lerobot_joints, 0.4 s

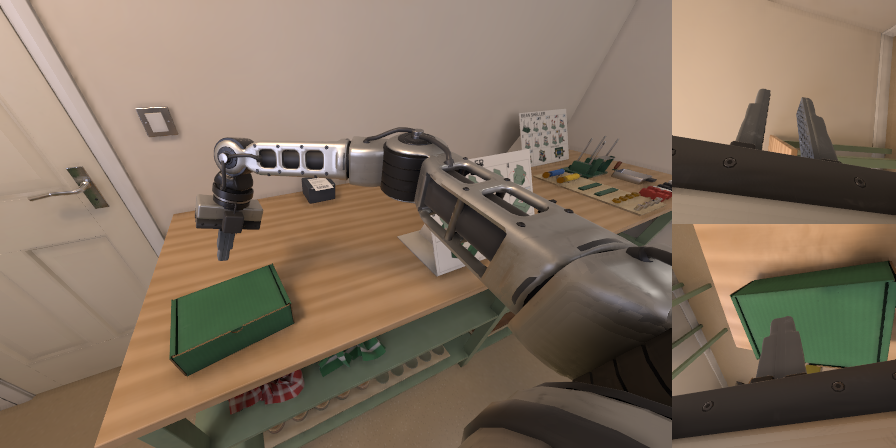R joints 93 17 -94 68 -71 72 -133, 535 -1 160, -1 38 -93, 2 -93 -38, 0. L joints 83 89 -122 74 -28 -39 52, 426 765 137, 67 73 -14, -9 -11 -99, 28. Torso joints 455. Base. Head -29 35. Camera 117 -42 484, 71 -39 -58, -48 -88 0
{"right_j1.pos": 93.0, "right_j2.pos": 16.9, "right_j3.pos": -94.1, "right_j4.pos": 67.8, "right_j5.pos": -71.1, "right_j6.pos": 71.7, "right_j7.pos": -133.2, "right_grip.pos": 0, "left_j1.pos": 83.3, "left_j2.pos": 88.8, "left_j3.pos": -121.6, "left_j4.pos": 74.1, "left_j5.pos": -28.2, "left_j6.pos": -38.9, "left_j7.pos": 52.0, "left_grip.pos": 25, "t1.pos": 454.6, "forward.pos": 0.0, "left.pos": 0.0, "turn_left.pos": 0.0, "pan.pos": -28.7, "tilt.pos": 35.5}

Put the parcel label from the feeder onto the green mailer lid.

{"right_j1.pos": 92.9, "right_j2.pos": 16.9, "right_j3.pos": -94.1, "right_j4.pos": 67.8, "right_j5.pos": -71.1, "right_j6.pos": 71.7, "right_j7.pos": -133.3, "right_grip.pos": 0, "left_j1.pos": 83.3, "left_j2.pos": 88.7, "left_j3.pos": -121.6, "left_j4.pos": 74.2, "left_j5.pos": -28.0, "left_j6.pos": -39.0, "left_j7.pos": 51.8, "left_grip.pos": 25, "t1.pos": 454.6, "forward.pos": 0.9, "left.pos": 0.0, "turn_left.pos": -2.8, "pan.pos": -28.6, "tilt.pos": 35.5}
